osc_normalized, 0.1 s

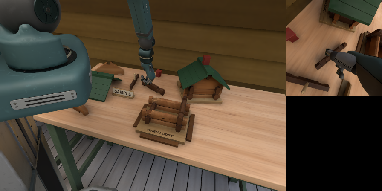R 439 374 876, -34 49 -80, 45 -66 -60, 0, tips 74 74 85, 23 52 78, 5 35 84. Base. Camera 132 -428 1375, 30 76 -57, 93 -35 2

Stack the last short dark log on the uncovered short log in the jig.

[0.000, 0.000, -0.004, 0.000, 0.000, 0.000, 1.00, 0.000, 0.000, 0.000, -0.008, -0.002, 0.000, 0.007, -0.003, -0.002, 0.000, 0.000, 0.000]
